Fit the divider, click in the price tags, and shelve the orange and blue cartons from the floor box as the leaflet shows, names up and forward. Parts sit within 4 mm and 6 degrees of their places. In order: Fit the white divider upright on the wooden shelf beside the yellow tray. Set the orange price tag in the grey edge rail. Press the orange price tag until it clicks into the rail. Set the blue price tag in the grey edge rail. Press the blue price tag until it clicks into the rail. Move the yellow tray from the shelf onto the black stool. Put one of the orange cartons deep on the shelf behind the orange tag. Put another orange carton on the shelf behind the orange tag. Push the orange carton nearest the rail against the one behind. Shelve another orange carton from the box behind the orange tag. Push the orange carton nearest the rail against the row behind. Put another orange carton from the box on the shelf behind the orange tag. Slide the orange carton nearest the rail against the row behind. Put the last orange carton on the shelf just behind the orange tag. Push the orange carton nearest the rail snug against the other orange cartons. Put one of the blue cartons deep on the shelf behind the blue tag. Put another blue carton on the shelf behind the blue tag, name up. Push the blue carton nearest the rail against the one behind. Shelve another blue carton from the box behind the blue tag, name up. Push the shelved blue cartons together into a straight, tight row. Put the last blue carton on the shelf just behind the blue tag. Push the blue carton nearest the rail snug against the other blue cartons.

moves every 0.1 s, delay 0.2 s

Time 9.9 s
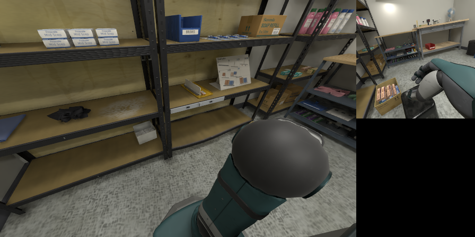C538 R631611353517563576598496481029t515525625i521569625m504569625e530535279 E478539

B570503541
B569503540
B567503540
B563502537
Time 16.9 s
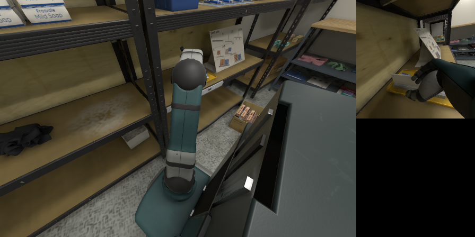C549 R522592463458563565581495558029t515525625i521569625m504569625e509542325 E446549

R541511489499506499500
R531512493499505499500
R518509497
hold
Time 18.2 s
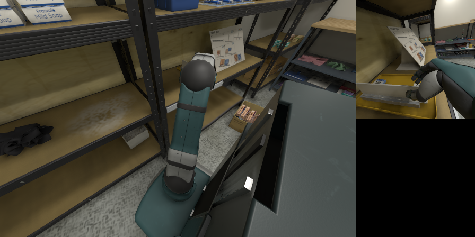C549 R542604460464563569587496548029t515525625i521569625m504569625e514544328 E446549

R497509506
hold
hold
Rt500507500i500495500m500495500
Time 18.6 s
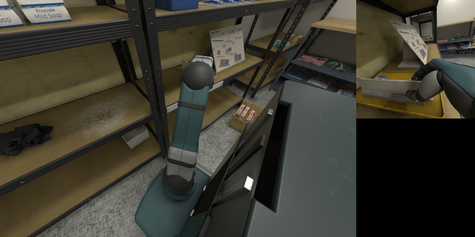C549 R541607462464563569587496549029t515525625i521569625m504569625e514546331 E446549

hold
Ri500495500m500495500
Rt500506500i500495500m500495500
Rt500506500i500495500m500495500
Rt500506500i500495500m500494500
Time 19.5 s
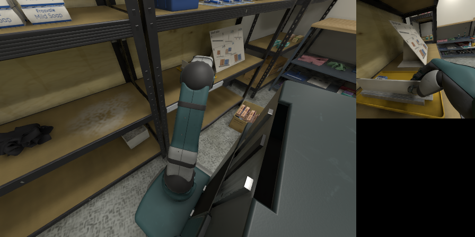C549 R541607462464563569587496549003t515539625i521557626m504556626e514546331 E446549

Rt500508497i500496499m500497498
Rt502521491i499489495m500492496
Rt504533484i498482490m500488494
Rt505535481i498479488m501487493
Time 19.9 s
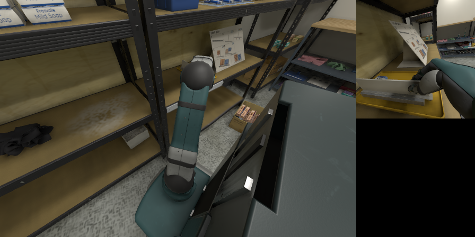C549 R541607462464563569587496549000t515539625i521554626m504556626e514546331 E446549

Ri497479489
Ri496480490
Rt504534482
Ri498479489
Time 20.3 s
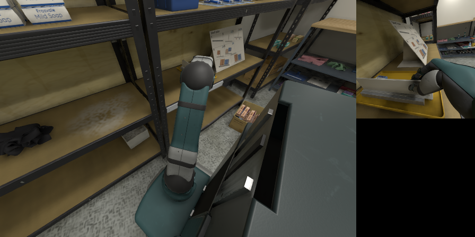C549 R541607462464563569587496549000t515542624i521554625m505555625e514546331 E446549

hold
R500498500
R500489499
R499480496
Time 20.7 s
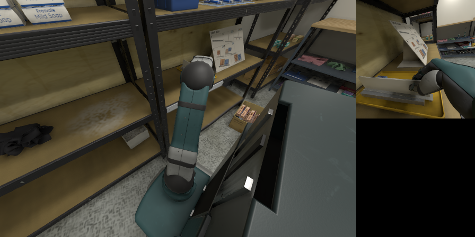C549 R541607462464563569587496549000t515542624i521554625m505555625e514546331 E446549

R497481483
R495487470
R494493460501501500500
R494497456
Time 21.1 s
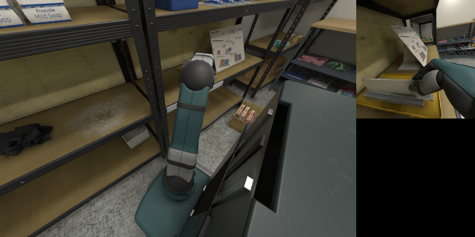C549 R540600457464563569587496549000t515542624i521554625m505554625e512541323 E446549

R493500454500501500500
R491502455
R489506462
R487510470499499500500
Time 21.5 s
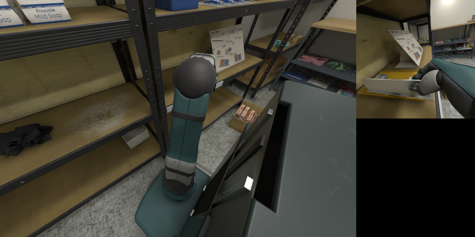C549 R537599436466562571588495547000t515542624i521554625m505554625e508534307 E446549

R486514480499498500500
R487514487500498500500
R492509494
hold
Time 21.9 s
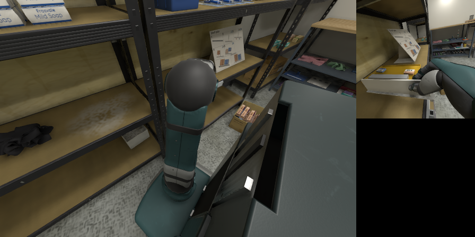C549 R532604427465563570587495549000t515542624i521554625m505554625e505533300 E446549

hold
hold
hold
hold
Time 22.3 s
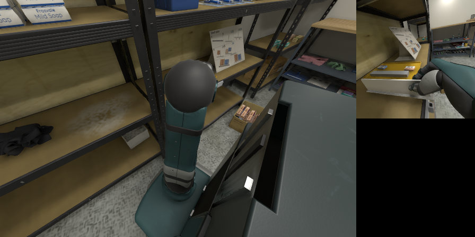C549 R531605426464562569587495549000t515542624i521554625m505554625e505533300 E446549

hold
R496505499504498497500
R493509497508497495500
R494509497506498496500
R497507499503499499500
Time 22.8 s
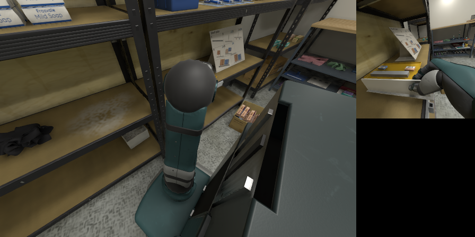C549 R530607426465561571586491550000t515542624i521554625m505554625e505533301 E446549

R498506500
R499506500
R500506500500500501500
R501507501499500501500
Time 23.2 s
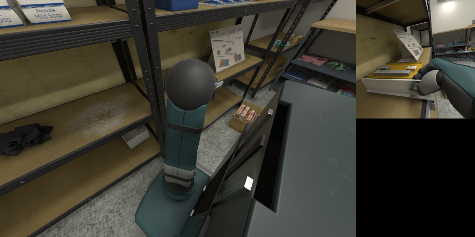C549 R529610425466559573585487551000t515542624i521554625m505554625e506533302 E446549

R501508501498501502500t505533483i499478489m500488495
R501508502498501502500
hold
R499503502499500501500
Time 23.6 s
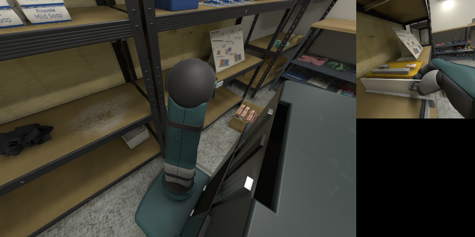C549 R529612426465559572586489550000t515542624i520554625m505555625e506534304 E446549

hold
hold
hold
hold
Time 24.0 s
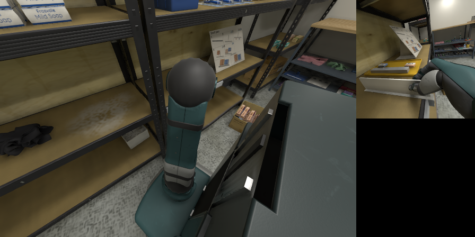C549 R530613426465560572586490550000t515542624i520554625m505555626e506534304 E446549

hold
Rt503517493i500488495m499494497
R499502502t501500500i500499500m500499500
Rt500498500i500502500m500502500
Rt500496500i499504500m501504500
Rt500489500i499511500m501510500
Rt500482499i500517499m500514499
Rt500487500i501511500m499510500
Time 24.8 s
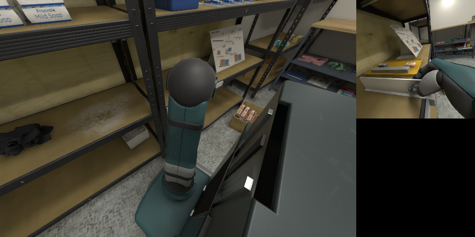C549 R529613426465560572586491550008t515537624i520559625m506560626e506534305 E446549

Rt500494500i501504500
R501499500
Rm499500500
R500500500
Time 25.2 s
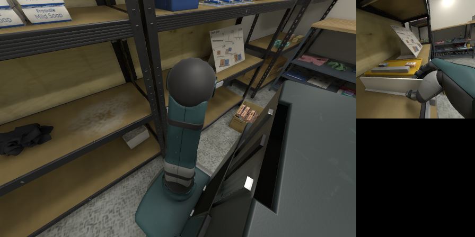C549 R530613426465560572586491550030t515525624i521569625m505569626e506534305 E446549

hold
R500498499
R502488496
R505476493500501500500
R506467492500501500500
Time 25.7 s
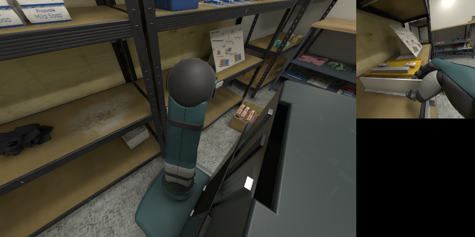C549 R530611425465560572586491550029t515525624i521569625m504569626e506533303 E446549

R506464492500501500500
R505467494500501500500
R503474496
R501486499
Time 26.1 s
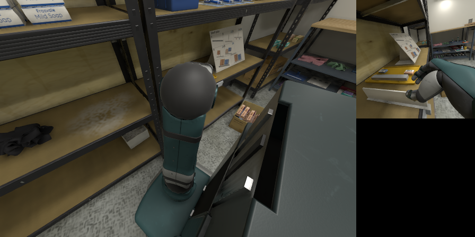C549 R532596422467560573587490548029t515525624i521569625m504569626e504531293 E446549

R500495500
R500500500500500500500
R500500500
hold
Rt500496501i500505502m500496497
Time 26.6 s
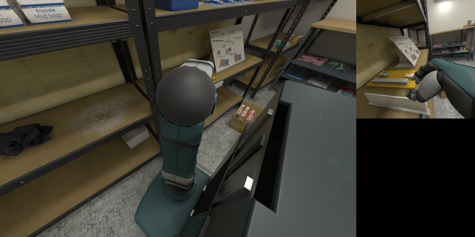C549 R532594422467560573587490548029t515525624i521569625m504569626e503531291 E446549

Rt499485502i498517502m501483486
Rt500473501i496527501m501476469
Rt500469498i495527498m502479460
Rt501476497i496520496m501492468
Rm501500481
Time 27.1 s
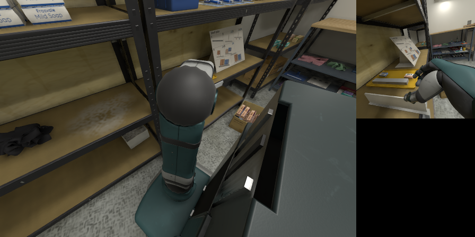C549 R532594422467560573587490548049t515506627i518592628m505548603e503531291 E446549

Rm500500491
Rm500499495
B500500499
B500500494
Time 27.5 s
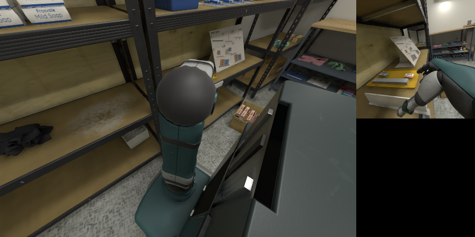C549 R532594422467560573587490548072t515488623i515605624m506544576e503531291 E446549

B501500484
B503500472
R500500500 B504500462
R501500500 B504500452
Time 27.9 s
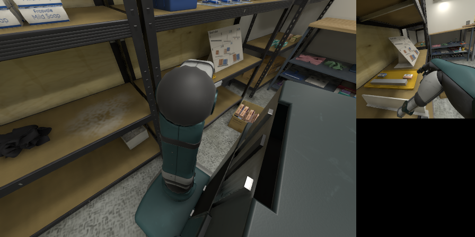C549 R532594422467560573587490548072t515488623i515606624m506543574e503531291 E446549

B504500443
B505500435
R500500500 B506500429
B507500424
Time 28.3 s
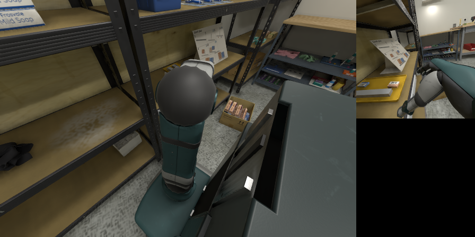C549 R533594422467560573587490548072t515488623i515606624m506543574e503531291 E446549

R501500500 B507500421
B507500420
R501500500500500500500 B507500420
B507500422
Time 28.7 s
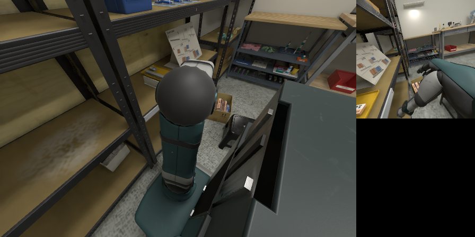C549 R533594422467560573587490548072t515488623i515606624m506543574e503531292 E446549

B506500426
B506500431
B505500437
B505500446
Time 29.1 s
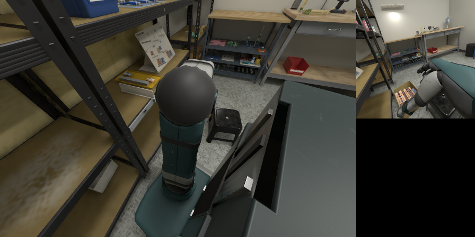C549 R533594422467560573587490548072t515488623i515606624m506543574e503531291 E446549

R500500499 B504500455
R499500500 B503500466
B502500477
B501500489
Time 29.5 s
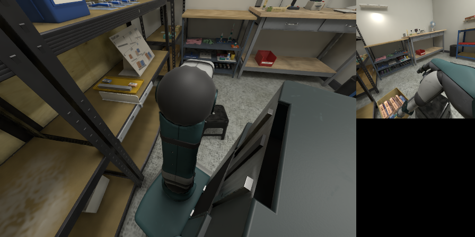C549 R533594422467560573587490548072t515488623i515606624m506543574e503531291 E446549

R499500500
hold
hold
hold
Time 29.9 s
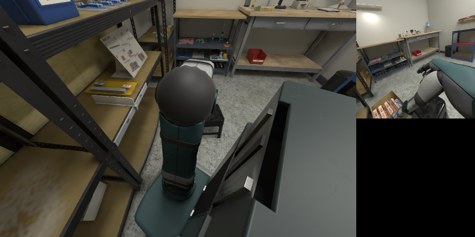C549 R532594422467560573587490548072t515488623i515606624m506543574e503531291 E446549

hold
R489501504498495496500t500511502i500490502
R478502508496491492500i500489502
R472502510495488489500i500490501
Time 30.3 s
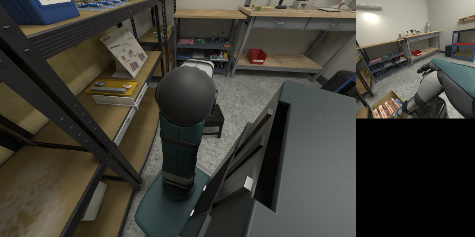C549 R529594423466563570585488552064t516493624i515600625m506543574e503531291 E446549

R469502510495487488500t500506500
R468502510495487488500i500496500
R467502510495487489500t500504500i500497500
R467502511495487489500i500497500
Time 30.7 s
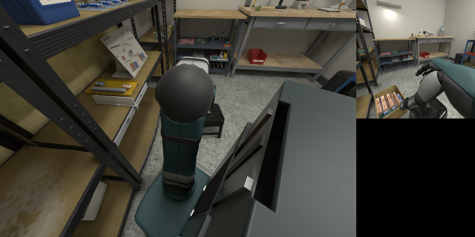C549 R519595426466573560572480566053t516500624i515593626m506543574e503532294 E446549

R467503511496486488500t500504500i500496500m500500497
R467503511497486488500t500502500i500498500m500500499
R467503510497487489500t500504500i500497500m500500498
R467503510497487489500t500499500i500502500m500500502
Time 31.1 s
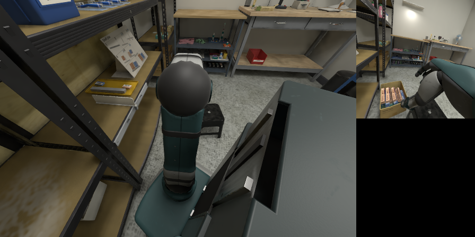C549 R505597430469582548553473580047t516504624i515589626m506543573e502532298 E446549

R466502510497486488500
R466503509497486488500
R466503508498486489500
R466503507498486489500
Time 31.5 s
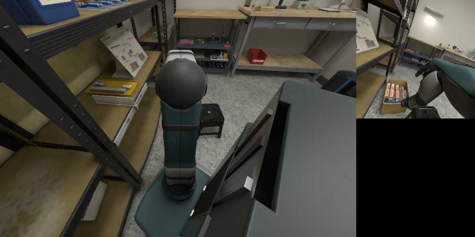C549 R492598434475589538531470590048t516504625i515590626m506543574e501533304 E446549

R466503506498486488500
R466503505499486489500
R465503504499486489500
R465503502499486489500
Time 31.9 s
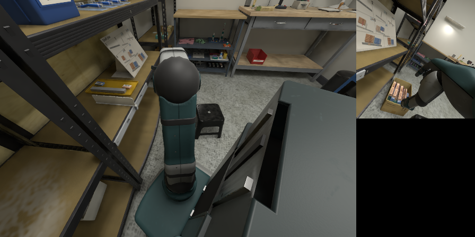C549 R477600437485594531503469595048t516503625i515590626m506543574e498535309 E446549

R465503501499485489500
R464503500500485489500
R464503499500485489500
R464503498500485490500
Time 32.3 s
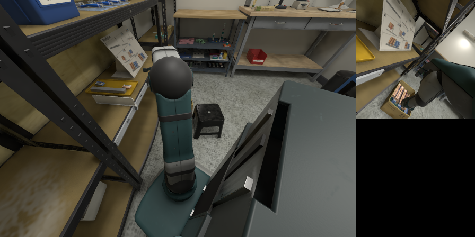C549 R464601437494596528480472594048t516503625i515590626m506543574e495536313 E446549

R465503497501486490500
R464504496501485490500
R464503495501485490500
R464504495501485490500
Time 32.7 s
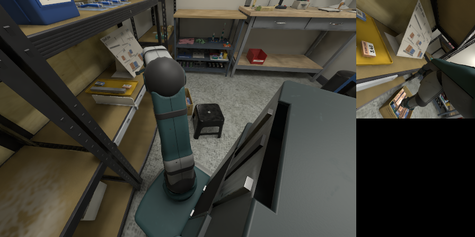C549 R448603436504596528453477585048t516503625i515590626m506543574e491538317 E446549

R465504494501485490500
R464504495501485490500
R464503495502485490500
R464504495502485490500
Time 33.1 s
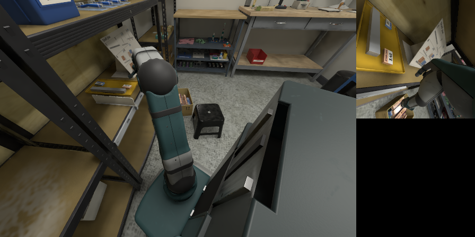C549 R436604435512594531435484574048t516503625i515590626m506543574e485540320 E446549

R464503494502485490500
R464504494503485490500
R465504494503485491500
R468504494502486492500
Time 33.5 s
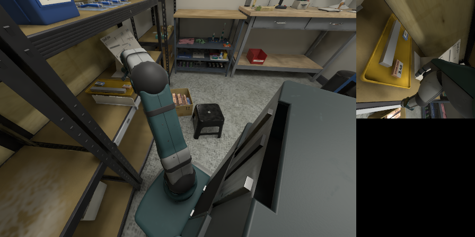C549 R419606433518590539416494554048t516503625i515590626m506543574e479544323 E446549

R473503495502488493500
R483502497502493496500
hold
R499499499500500500500
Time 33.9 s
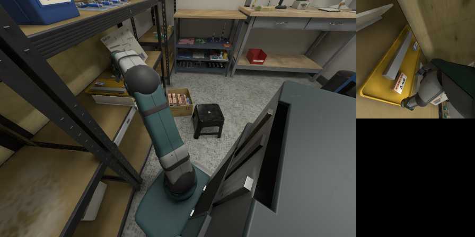C549 R410607431520588544409500542048t516503625i515590626m506543574e474547326 E446549

hold
R500500500
hold
hold
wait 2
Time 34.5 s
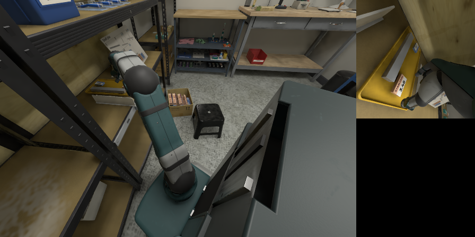C549 R410607431520588544409500542048t516503625i515590626m506543574e474547326 E446549

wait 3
R500509500501499500500
R500519500502498499500
R499521500502498499500
R499518500
R500515500
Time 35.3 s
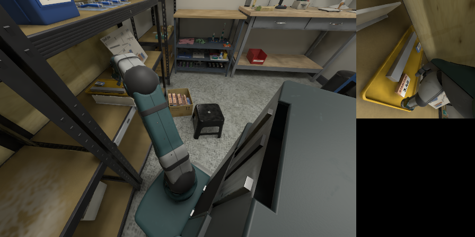C549 R410613431520587546408500540048t516503625i515590626m506543574e474547326 E446549

R500514499
R500508499
hold
hold
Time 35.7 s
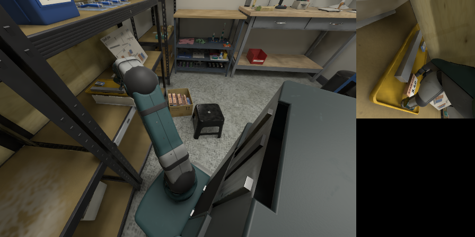C549 R410619431520586546408500540048t516503625i515590626m506543574e473548327 E446549

Rt500504500i500496500
hold
Rt500504500i500496500
Rt499504500i499496500
Rt499504500i499496500
Ri500496500
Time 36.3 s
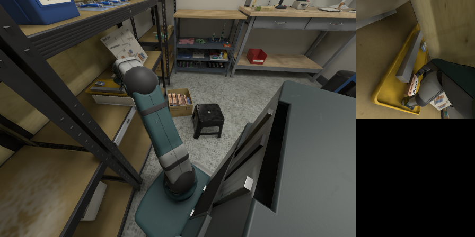C549 R410619431520586546408500540042t516508624i515586626m506543574e473548327 E446549

Rt500504500i500496500
Ri500495500
Rt500502500i500498500m500500499
Ri501497500m500500497
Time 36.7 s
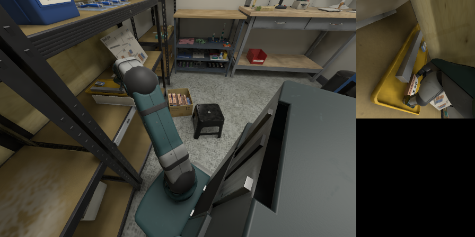C549 R410618431520586546408500540037t515510625i515582626m506543574e473548327 E446549

R500500501t500504500i501496500
R497501506499501500500m500500497
R495501510497502501500m500500497
R496502508498502501500
R499501503
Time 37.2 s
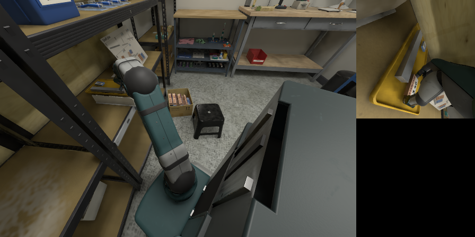C549 R409619433520587545409500541037t515510625i515582626m506543571e472550329 E446549

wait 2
Rt501502500i500498500
R501500501t500499500i500499500
Rt500498500i500502500
R500497500t500496500i500504500
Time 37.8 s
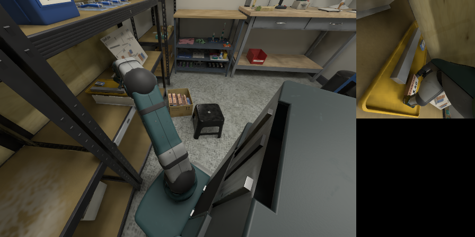C549 R408619434520588544409500542038t515510625i515582626m506543569e472550330 E446549

R500487500499501500500t500494500i500508500m500500501
R500477500499502502500t500504500i500496500m500500505
R501478501497506505500t500504500i500496500
R500485501494510508500t501500500i500501500
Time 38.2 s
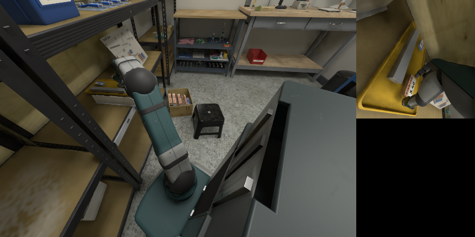C549 R408614434520588543410499543044t515506625i515587626m506543571e472550329 E446549

R500492501493513510500t500504500i500498500m500500499
R501496501493513510500i500496500m500500501
R501498502493514510500t500503500i500497500m500500501
R501498502492514510500t500503500i500496500m500500501
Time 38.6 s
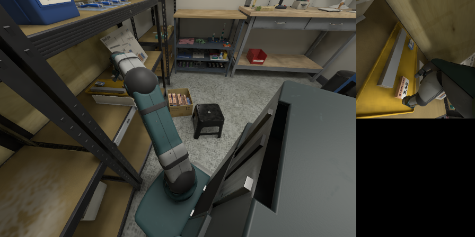C549 R408609434514594531419493558036t515511625i515582626m506543573e473550329 E446549

R501498502493514510500t501500500i500499500
R502498501493513510500t500503499i500496499m500500498
R502499501493513510500t500501500m500501500
R502498502493514510500t500504500i500495500m500500498
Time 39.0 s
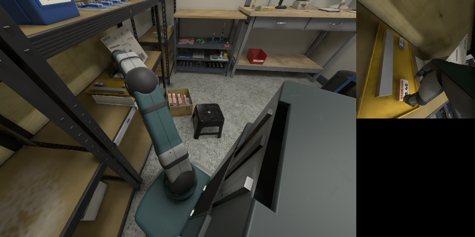C549 R409609434503598517436489576032t515514624i515578625m506543573e473550330 E446549

R502498502493514510500t500501500i500501500m500500501
R502499501493514510500
R502499501493514510500i500503500
R502499501494514510500
